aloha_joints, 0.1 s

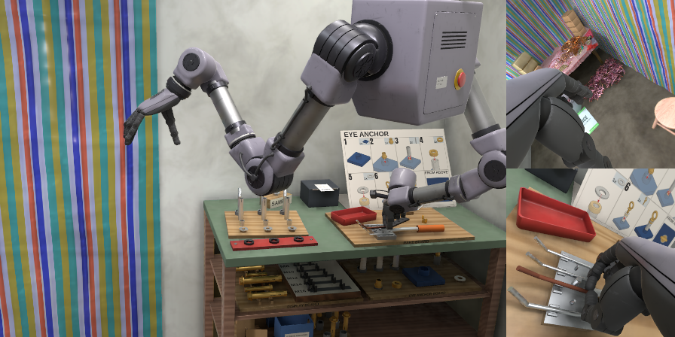R joints -40 -1 105 -44 -49 80, 205 -346 36, 3 -3 -100, 56 -83 4, 0, tips 16 39 108, 21 53 110, 5 45 63, -12 42 56, -28 40 51. L joints 26 2 115 -26 -109 32, 507 353 383, 5 0 -100, -68 -73 -4, 96, tips 15 12 123, 26 -105 124, 5 -106 125, -16 -106 122, -40 -102 103. Torso joints 766. Base. Camera -596 1169 704, 65 -70 -28, -73 -69 3
[0.457, 0.032, 2.004, -0.453, -1.903, 0.556, 1.00, 0.015, 0.012, 0.123, 0.026, -0.105, 0.124, 0.005, -0.106, 0.125, -0.016, -0.106, 0.122, -0.040, -0.102, 0.103, -0.694, -0.019, 1.835, -0.768, -0.858, 1.395, 0.00, 0.016, 0.039, 0.108, 0.021, 0.053, 0.110, 0.005, 0.045, 0.063, -0.012, 0.042, 0.056, -0.028, 0.040, 0.051, 0.766, 0.000, 0.000, 0.000]

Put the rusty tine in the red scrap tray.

[0.458, 0.032, 2.003, -0.453, -1.902, 0.556, 1.00, 0.015, 0.012, 0.123, 0.026, -0.105, 0.124, 0.005, -0.106, 0.125, -0.016, -0.106, 0.122, -0.040, -0.102, 0.103, -0.681, -0.012, 1.909, -0.719, -0.927, 1.311, 0.00, 0.017, 0.044, 0.105, 0.021, 0.047, 0.106, 0.005, 0.045, 0.063, -0.012, 0.042, 0.056, -0.027, 0.040, 0.051, 0.766, 0.000, 0.000, 0.000]
